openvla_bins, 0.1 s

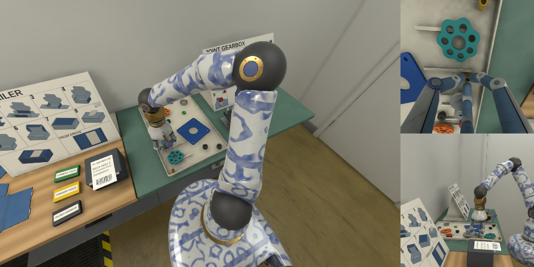R -154 49 692, 0 61 80, -100 3 -2, 10, tips 0 -13 146, 11 6 146, -11 6 146. Base. Camera 612, 0 -60 -80

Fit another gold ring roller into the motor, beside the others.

128 129 130 128 128 128 18 128 128 128 128 128 128 128 128 128 128 128 128
